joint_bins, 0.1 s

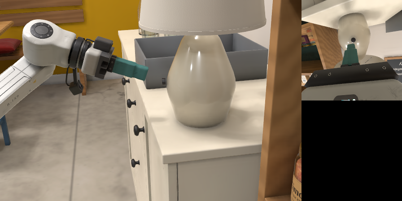R joints -127 41 68 97 -100 -70 59, 616 411 117, 93 -16 -34, 17 99 0, 0. Torso joints 376. Camera 532 -360 356, 12 92 -37, 99 -15 -4

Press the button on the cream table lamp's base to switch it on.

128 127 128 127 128 128 129 0 128
